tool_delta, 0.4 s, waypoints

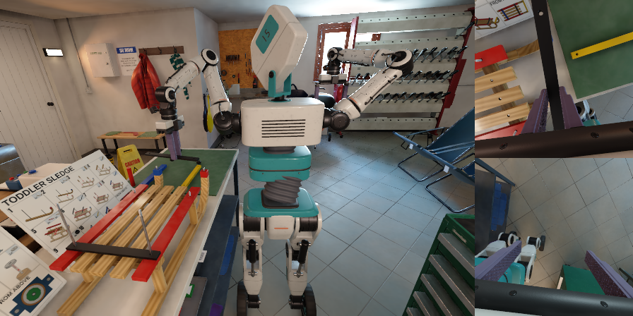R 488 236 1188, 0 100 0, 100 0 -5, 128. L -283 356 869, 0 100 2, 33 -2 94, 23. Base. Camera 602, -2 40 92, 100 4 0

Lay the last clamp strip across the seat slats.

R500500500500500500500 L465447477502499482477 B500500500
